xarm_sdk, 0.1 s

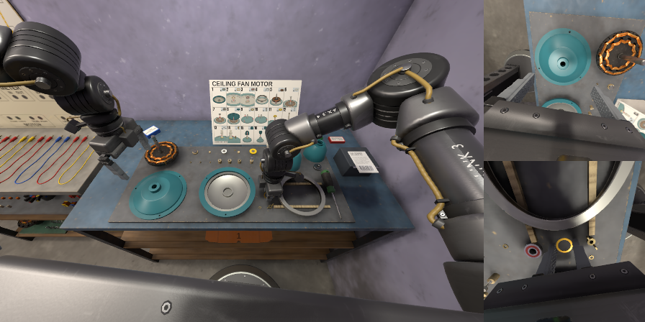R 440 -64 24, 0 0 -100, -98 -19 0, 30. L 414 364 209, 0 0 -100, 100 -7 0, 110. Base. Head 6 50. Camera 126 8 588, 64 6 -77, 10 -100 0
right.set_servo_cartesian([440.4, -63.6, 24.0, -179.9, 0.0, -79.0])
right.set_gripper_position(236)
left.set_servo_cartesian([413.9, 364.4, 208.9, 180.0, 0.0, 85.8])
left.set_gripper_position(850)
base.move(0.0, 0.0, 0.0)
head.move(5.7, 49.9)

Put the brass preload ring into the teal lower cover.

right.set_servo_cartesian([440.6, -64.4, 21.9, -179.9, -0.1, -79.0])
right.set_gripper_position(188)
left.set_servo_cartesian([414.4, 364.2, 208.9, 180.0, 0.0, 85.8])
base.move(-0.1, 0.0, 0.0)
